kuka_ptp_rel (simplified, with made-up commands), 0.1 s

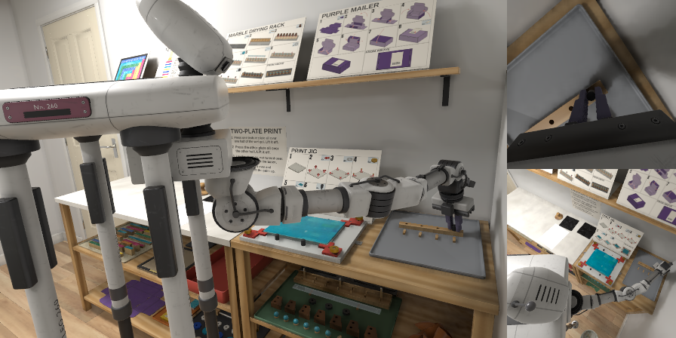R joints -3 85 -79 33 77 -74 3, 968 269 833, 26 17 -95, 54 -84 0, 14. Torso joints 590. Base. Camera 281 -719 1326, 1 97 -23, 100 -3 -7

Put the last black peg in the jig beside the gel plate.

PTP_REL {A1 0.93, A2 0.66, A3 0.37, A4 2.11, A5 -0.16, A6 -1.21, A7 1.12}
GRIP(0.2)
